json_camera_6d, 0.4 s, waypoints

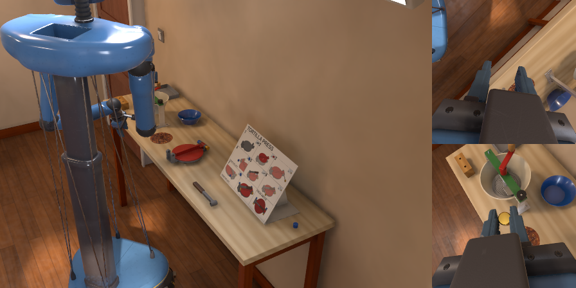R -364 -327 2622, -8 24 97, 99 -5 9, 21. L -504 -71 2605, 6 56 83, 29 -80 52, 42. Base. Camera 1375, 1 -86 -51
{"right": {"position": [-0.364, -0.327, 2.622], "rotation": [-0.066, -0.969, 0.238, 0.995, -0.045, 0.093], "gripper": 0.021}, "left": {"position": [-0.504, -0.071, 2.605], "rotation": [-0.956, -0.208, 0.208, 0.289, -0.803, 0.521], "gripper": 0.042}, "base": [0.000, 0.000, 0.000]}

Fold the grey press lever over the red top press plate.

{"right": {"position": [-0.365, -0.328, 2.622], "rotation": [-0.067, -0.969, 0.239, 0.995, -0.046, 0.092], "gripper": 0.000}, "left": {"position": [-0.505, -0.071, 2.605], "rotation": [-0.956, -0.207, 0.209, 0.288, -0.804, 0.520], "gripper": 0.042}, "base": [-0.048, -0.060, -0.068]}
